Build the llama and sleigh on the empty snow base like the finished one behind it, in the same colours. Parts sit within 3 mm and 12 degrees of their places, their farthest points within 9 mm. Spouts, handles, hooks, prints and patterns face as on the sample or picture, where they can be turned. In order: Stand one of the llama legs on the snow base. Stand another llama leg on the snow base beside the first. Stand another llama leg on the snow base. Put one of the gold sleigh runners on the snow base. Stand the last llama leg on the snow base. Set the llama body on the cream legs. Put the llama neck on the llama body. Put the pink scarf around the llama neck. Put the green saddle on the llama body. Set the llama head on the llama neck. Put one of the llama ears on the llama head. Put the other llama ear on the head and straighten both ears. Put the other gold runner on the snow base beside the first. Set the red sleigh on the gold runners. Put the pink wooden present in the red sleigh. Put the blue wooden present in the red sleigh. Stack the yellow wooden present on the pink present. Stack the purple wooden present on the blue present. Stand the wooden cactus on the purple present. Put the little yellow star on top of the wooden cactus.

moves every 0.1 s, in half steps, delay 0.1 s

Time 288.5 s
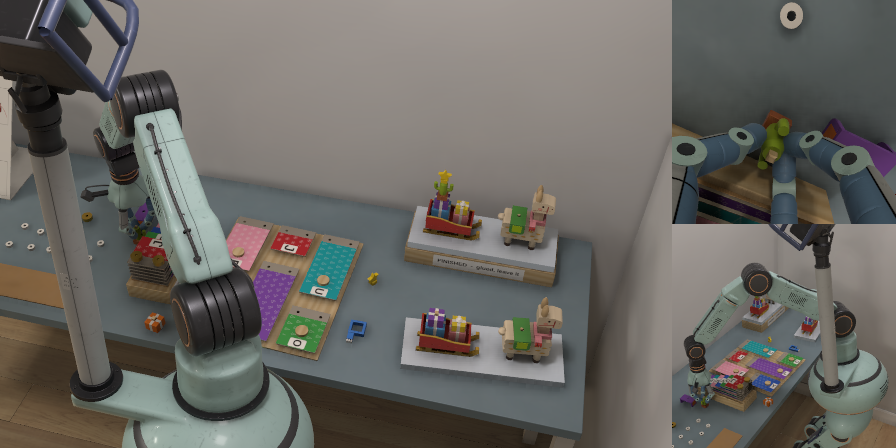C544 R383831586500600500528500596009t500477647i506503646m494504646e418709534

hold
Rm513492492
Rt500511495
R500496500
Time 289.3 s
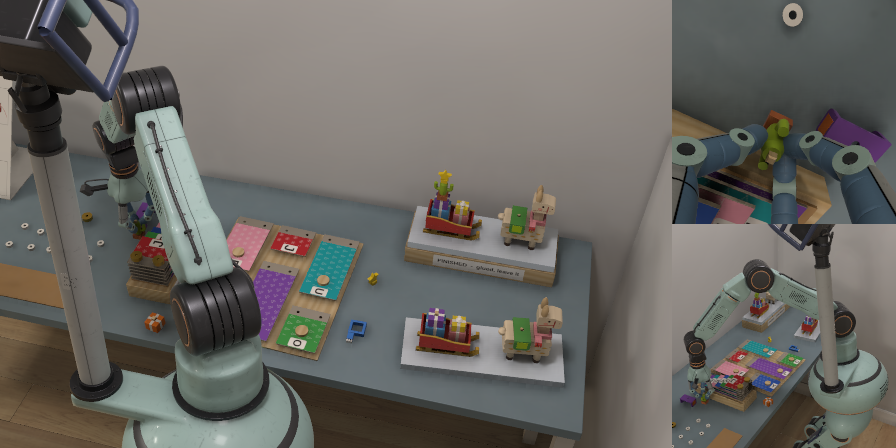C544 R385823585500600500528500596008t500478646i506503646m494504647e420702530

R556408474i487493492m513490491
R572416466498498500500t500513494i486492490m515489489
R591440456t500514494i484491489m517488488
R605468449498498500500t500515493i483491488m518488486
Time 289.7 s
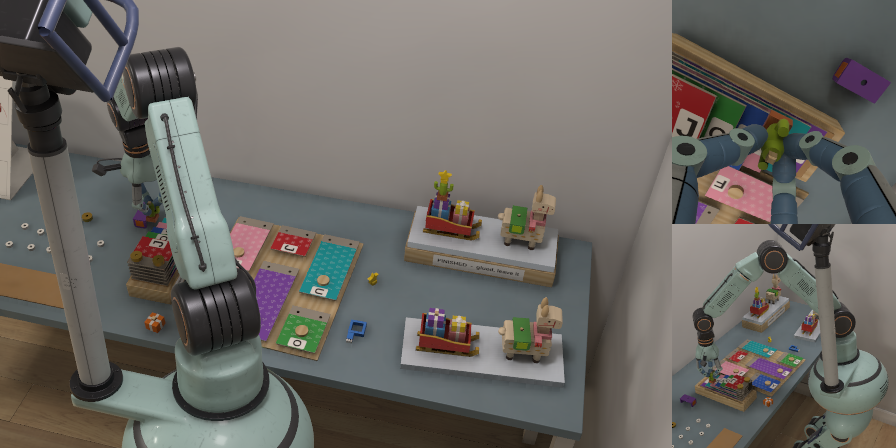C544 R398806579500600500527500596008t500478646i506503646m494504646e429690522

R614480445
R614486445496498499500m517488487
R615488443
R610490446
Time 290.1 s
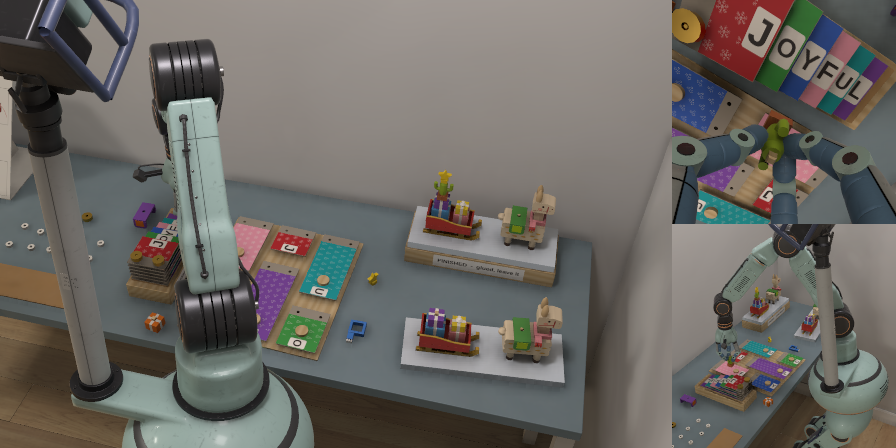C544 R423802567500600499526501597008t500478646i506503646m494504646e442679511

R610490446498498500500
R612490445
R612492445497498497500
R614492445
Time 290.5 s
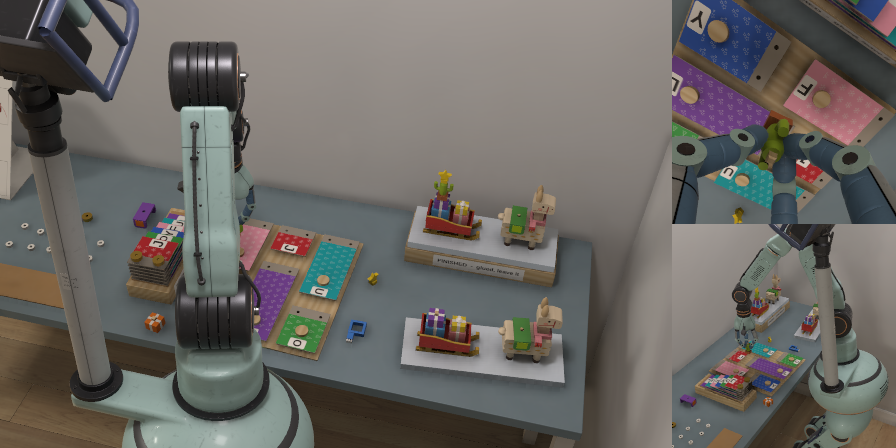C544 R451800554500600498524502597008t500478646i506503646m494504646e454672498

R611492449
R614494447498498500500
R616496446
R612496447499498498500
